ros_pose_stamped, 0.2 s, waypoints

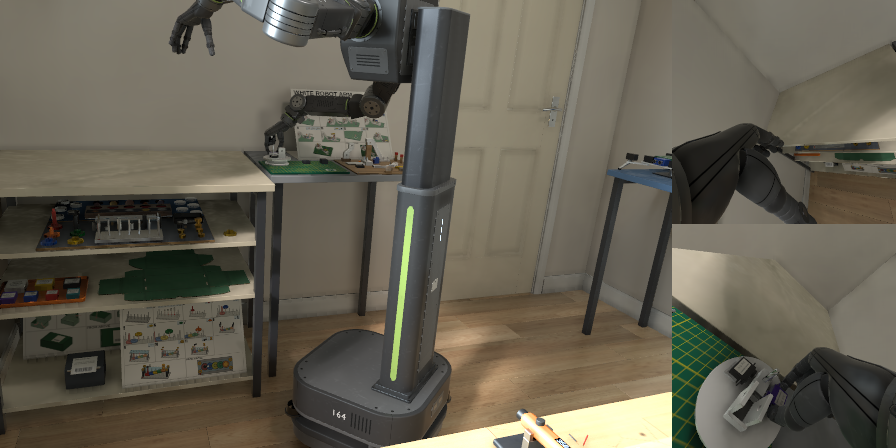R 582 -209 848, 1 1 -100, 74 67 1, 10, tips 13 23 104, 13 53 105, 6 38 53, -8 36 47, -19 35 42. L 380 402 1195, 0 0 -100, -100 0 0, 81, tips 13 10 103, 18 -89 104, 3 -90 105, -11 -90 102, -24 -88 86. Base. Camera -635 1472 1205, 46 -84 -29, -86 -50 6
right_pose: {position: {x: 0.5822, y: -0.2095, z: 0.8479}, orientation: {x: 0.407, y: 0.913, z: 0.006, w: 0.003}}
right_gripper: {position: 0.0102}
right_thumb: {thumb_x: 0.0125, thumb_y: 0.0230, thumb_z: 0.1045}
right_index: {index_x: 0.0127, index_y: 0.0534, index_z: 0.1054}
right_middle: {middle_x: 0.0057, middle_y: 0.0382, middle_z: 0.0527}
right_ring: {ring_x: -0.0082, ring_y: 0.0360, ring_z: 0.0466}
right_little: {little_x: -0.0187, little_y: 0.0350, little_z: 0.0424}
left_pose: {position: {x: 0.3799, y: 0.4022, z: 1.1951}, orientation: {x: 0.707, y: -0.708, z: 0.000, w: 0.001}}
left_gripper: {position: 0.0806}
left_thumb: {thumb_x: 0.0126, thumb_y: 0.0104, thumb_z: 0.1033}
left_index: {index_x: 0.0177, index_y: -0.0891, index_z: 0.1042}
left_middle: {middle_x: 0.0033, middle_y: -0.0896, middle_z: 0.1052}
left_ring: {ring_x: -0.0105, ring_y: -0.0901, ring_z: 0.1021}
left_little: {little_x: -0.0236, little_y: -0.0879, little_z: 0.0857}
base: {forward: 0.0000, left: 0.0000, turn_left: 0.000}

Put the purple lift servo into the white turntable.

right_pose: {position: {x: 0.5821, y: -0.2094, z: 0.8480}, orientation: {x: 0.407, y: 0.913, z: 0.006, w: 0.003}}
right_gripper: {position: 0.0000}
right_thumb: {thumb_x: 0.0135, thumb_y: 0.0230, thumb_z: 0.1045}
right_index: {index_x: 0.0127, index_y: 0.0524, index_z: 0.1054}
right_middle: {middle_x: 0.0057, middle_y: 0.0383, middle_z: 0.0526}
right_ring: {ring_x: -0.0083, ring_y: 0.0361, ring_z: 0.0464}
right_little: {little_x: -0.0185, little_y: 0.0350, little_z: 0.0424}
left_pose: {position: {x: 0.3797, y: 0.4024, z: 1.1951}, orientation: {x: 0.707, y: -0.708, z: 0.000, w: 0.002}}
base: {forward: 0.0000, left: 0.0001, turn_left: 0.000}
